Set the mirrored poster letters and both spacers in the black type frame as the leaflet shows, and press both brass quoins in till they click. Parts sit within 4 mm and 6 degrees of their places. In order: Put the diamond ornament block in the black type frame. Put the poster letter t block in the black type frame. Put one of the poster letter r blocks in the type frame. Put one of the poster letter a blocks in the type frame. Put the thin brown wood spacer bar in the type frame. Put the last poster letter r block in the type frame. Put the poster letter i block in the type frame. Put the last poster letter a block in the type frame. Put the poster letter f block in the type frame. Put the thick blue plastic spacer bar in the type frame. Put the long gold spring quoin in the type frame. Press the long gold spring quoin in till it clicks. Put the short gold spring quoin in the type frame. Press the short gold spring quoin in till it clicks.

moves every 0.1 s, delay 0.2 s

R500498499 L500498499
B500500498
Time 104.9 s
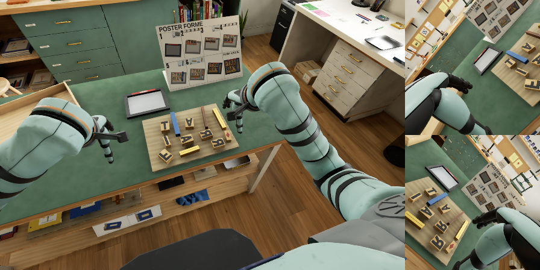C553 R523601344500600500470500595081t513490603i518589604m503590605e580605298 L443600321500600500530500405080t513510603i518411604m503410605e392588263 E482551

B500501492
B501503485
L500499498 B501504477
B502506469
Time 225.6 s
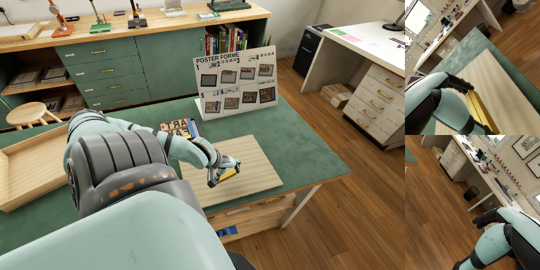C548 R615602229500600500588500547081t513490603i518589604m503590605e580607164 L516651344500600500413500450076t512505605i518416606m503416605e426581336 E561546

L477498556501470500500e502505498
L477499556501470500500e506508500
L477499556501470501500
L477498556501470501500
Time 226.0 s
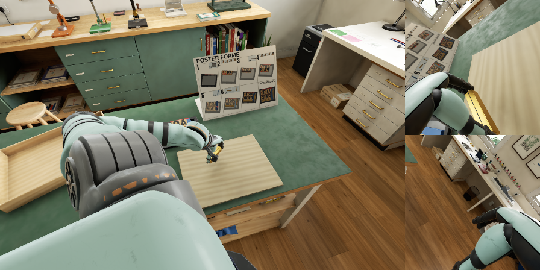C548 R615602229500600500588500547081t513490603i518589604m503590605e580608164 L506651369500600499444499417076t512505605i518416606m503416605e425582334 E561546

L478498556501470500500
L478498555501470500500
L478498552501471501500
L480499548501474501500
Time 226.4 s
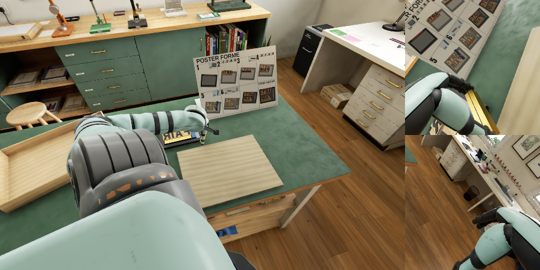C548 R615603229500600500588500547081t513490603i518589604m503590605e580608164 L497651394501600499487499401076t512505605i518416606m503416605e430587336 E561546

L487504532501482501500
L494508515501491501500
L497505504
L499500500
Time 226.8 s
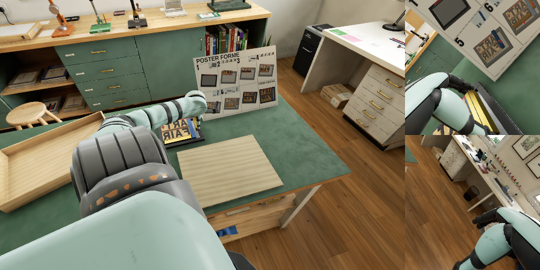C548 R615603228500600500588500547081t513490603i518589604m503590605e580608163 L489652414501600499523498403076t512505605i518416606m503416605e441591340 E561546

hold
hold
L499502499501499497500
L498507499502499495500e496501497
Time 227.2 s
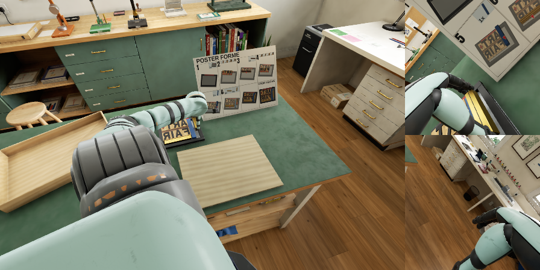C548 R615603228500600500588500547081t513490603i518589604m503590605e580608164 L488654416500600499526499403076t512505605i518416606m503416605e443592341 E561546

L497507498502499496500
L497506498
L497504498
L498501498
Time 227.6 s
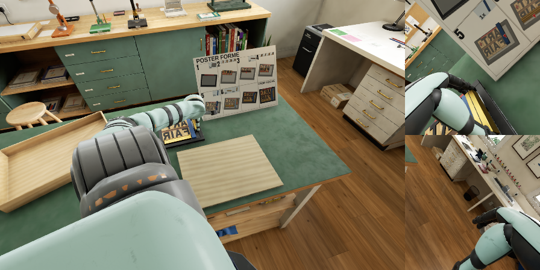C548 R615603228500600500588500547081t513490603i518589604m503590605e580607163 L488657416505600501527500404076t512505605i518416606m503416605e442592340 E561546

L499500498
L500500499
hold
hold
